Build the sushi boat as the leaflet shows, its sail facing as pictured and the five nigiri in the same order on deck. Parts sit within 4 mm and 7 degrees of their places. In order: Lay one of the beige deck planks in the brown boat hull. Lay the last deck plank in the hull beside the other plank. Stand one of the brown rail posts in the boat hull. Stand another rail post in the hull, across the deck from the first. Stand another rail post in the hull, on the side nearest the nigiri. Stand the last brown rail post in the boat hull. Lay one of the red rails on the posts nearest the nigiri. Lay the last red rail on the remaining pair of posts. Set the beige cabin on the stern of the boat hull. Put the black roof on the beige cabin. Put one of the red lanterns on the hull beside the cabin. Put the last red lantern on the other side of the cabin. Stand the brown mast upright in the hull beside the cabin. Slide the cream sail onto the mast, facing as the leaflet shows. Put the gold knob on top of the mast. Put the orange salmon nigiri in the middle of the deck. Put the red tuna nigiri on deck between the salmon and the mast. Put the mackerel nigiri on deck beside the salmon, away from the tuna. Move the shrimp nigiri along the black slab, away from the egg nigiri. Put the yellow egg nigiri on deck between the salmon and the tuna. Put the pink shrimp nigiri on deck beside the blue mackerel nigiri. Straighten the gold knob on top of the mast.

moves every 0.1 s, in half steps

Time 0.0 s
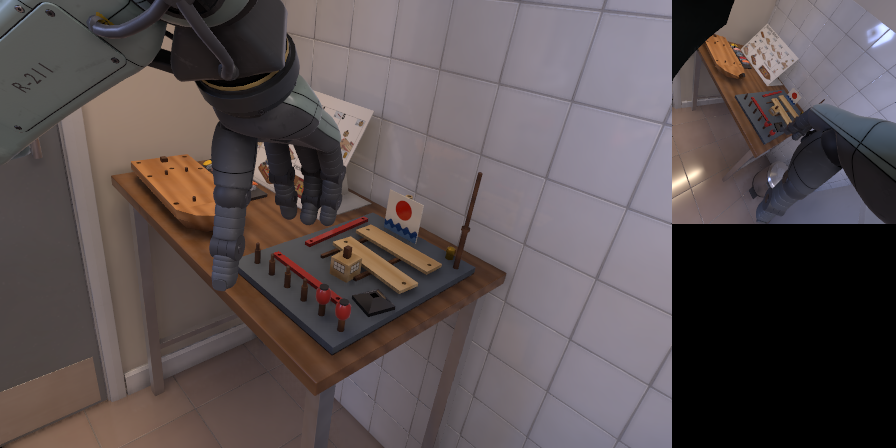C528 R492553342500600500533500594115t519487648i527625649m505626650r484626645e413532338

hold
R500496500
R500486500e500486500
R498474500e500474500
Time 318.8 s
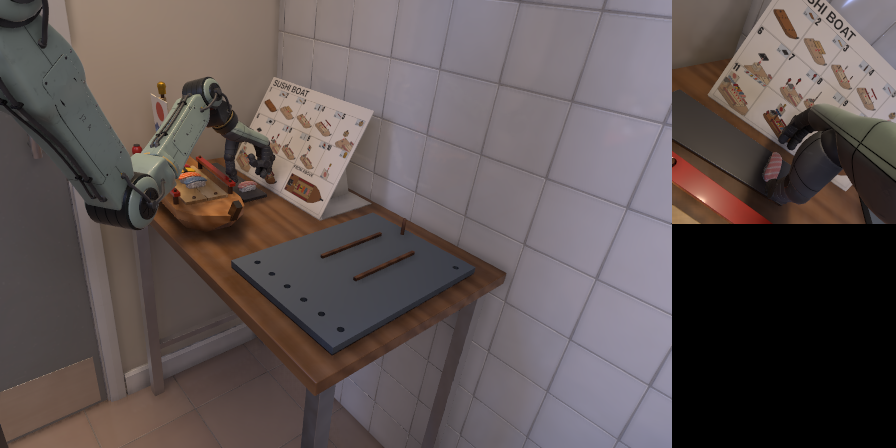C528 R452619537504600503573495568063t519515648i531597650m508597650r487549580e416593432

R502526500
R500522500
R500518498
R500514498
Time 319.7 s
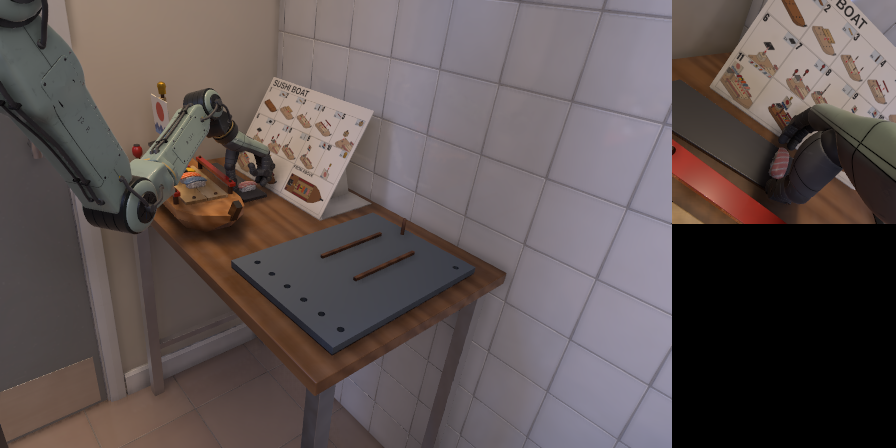C528 R452625537504600503573495568061t520516648i531596650m508596650r487549580e416594431

Rt500505500m500495500
Rt500505500i500495500m500495500
Rt500504500i500495500m500495500
Rt500499500i499500500m500499500
Rt500503500i499500500m500499499r500500499
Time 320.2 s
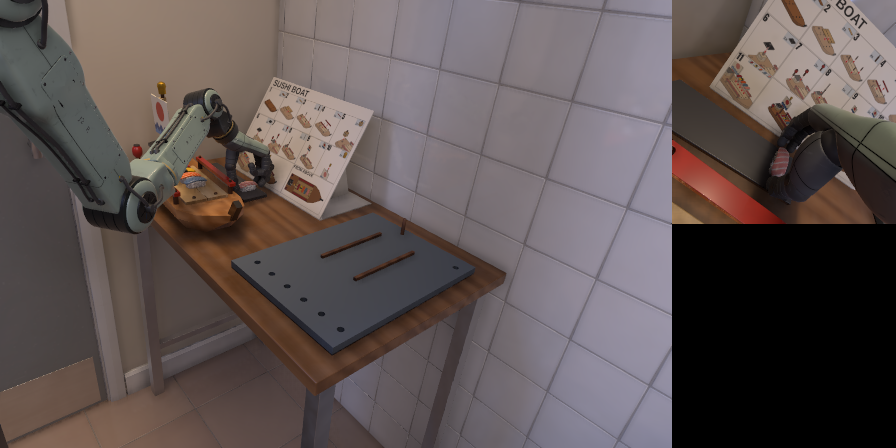C528 R452625537504600503573495568053t520519649i531591650m508591650r487549580e416594431

Rt500504500r500500497
Rt500505500i500498500m500498500r500500496
Rr500500496
Ri500497500m500497500r500501497
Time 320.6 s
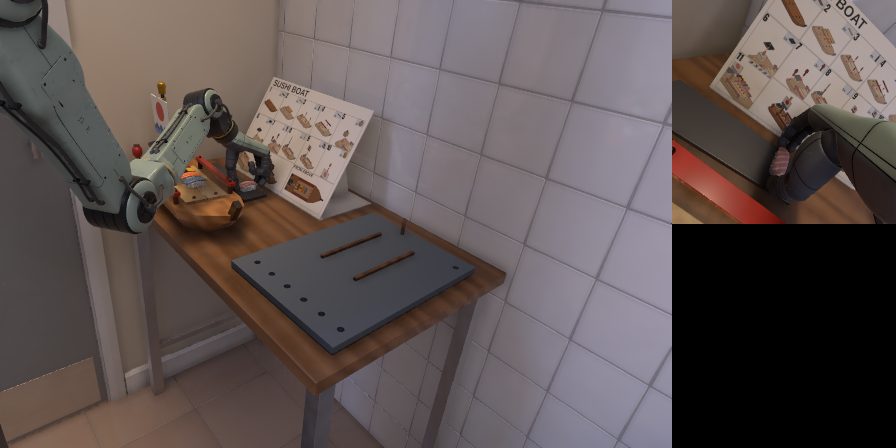C528 R452625537504600503573495568052t520521649i530591650m508591650r487549575e416594431

hold
hold
R500480500
R500456498
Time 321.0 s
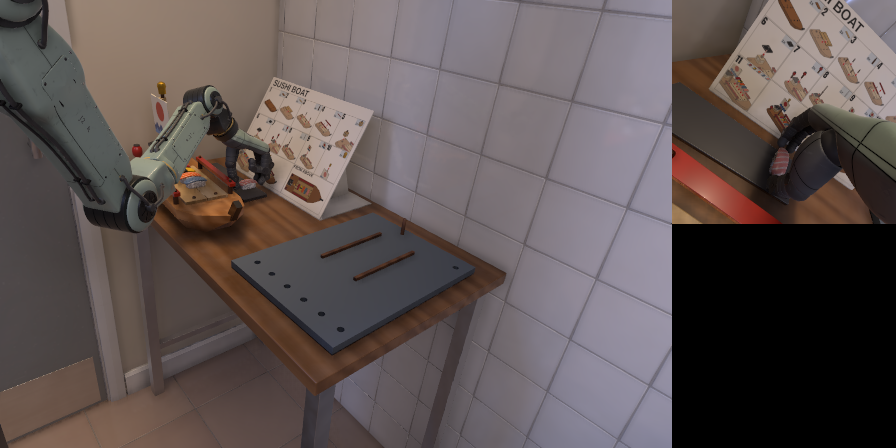C528 R452622537504600503573495568051t520521649i530590650m508590650r487550574e416594431

R498430496500502500500t500505499m500497499r500500499
R491414487500504500500
R476422461500504500500
R458446432498504500500
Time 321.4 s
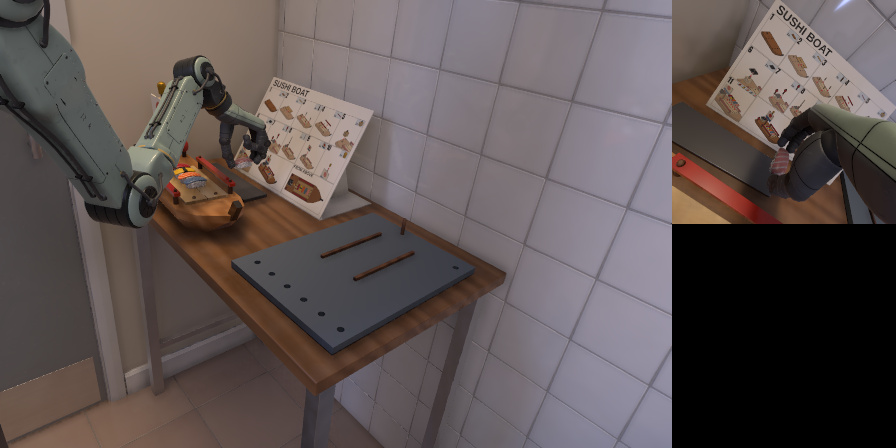C528 R449606531504600504575495566049t520522648i530590650m509590650r487550573e416593433

R448468415498504500500
R446482410498504502500
R447488408498504502500
R448494411
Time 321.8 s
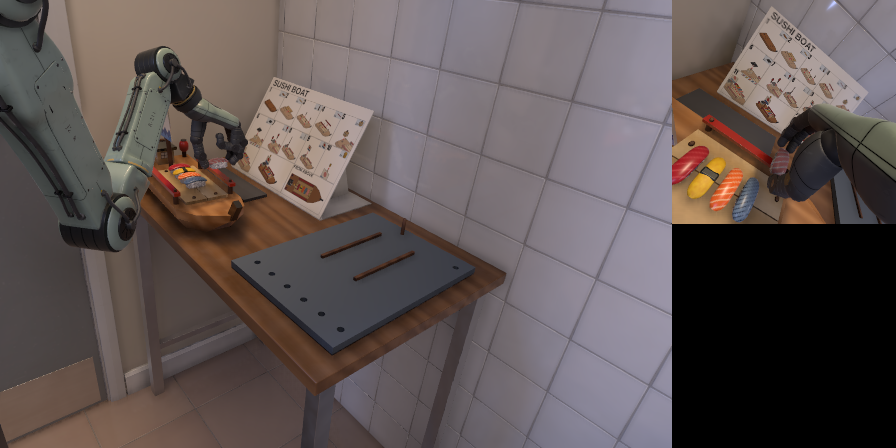C528 R437601511504600504577494564049t520522648i530590650m509590650r487550573e410599421

R455512425498504502500
R465528444498504502500
R481536470
R495536491
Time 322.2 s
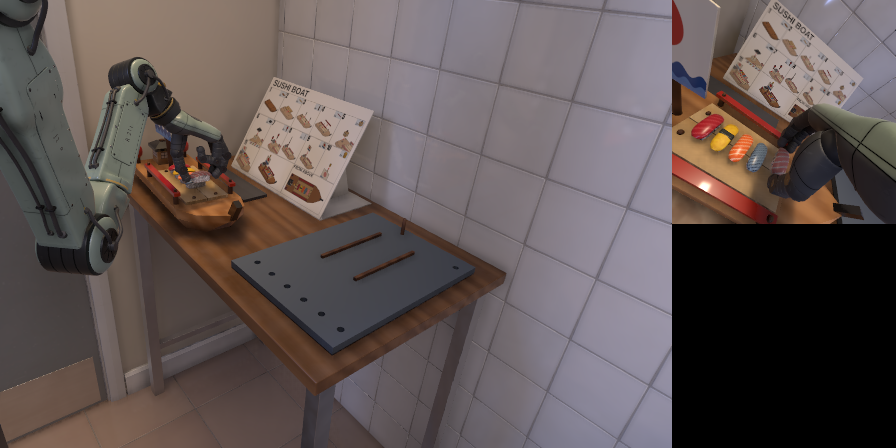C528 R431607501504600504578495563049t520522648i530590650m509590650r487550573e407603409

R500522500
R500508500t500503500i500497500
hold
hold
